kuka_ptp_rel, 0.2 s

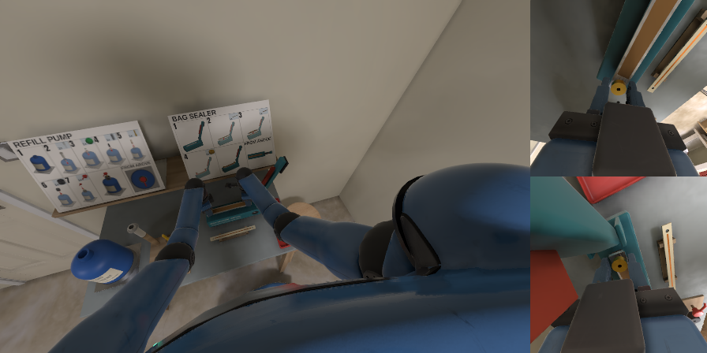R joints -12 27 56 0 -83 118, 578 -110 111, 0 0 -100, -96 27 0, 33. L joints -13 31 49 0 -81 -66, 593 100 112, -1 0 -100, -98 -19 1, 33. Torso joints 830. Base. Camera 100 -26 968, 56 -21 -80, -35 -94 0

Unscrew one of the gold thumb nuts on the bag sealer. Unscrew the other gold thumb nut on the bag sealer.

R: PTP_REL {A1 -0.09, A2 -0.23, A3 0.35, A4 -0.13, A5 0.07, A6 0.25}
L: PTP_REL {A1 0.01, A2 -0.07, A3 0.09, A4 0.01, A5 -0.04, A6 -0.16}
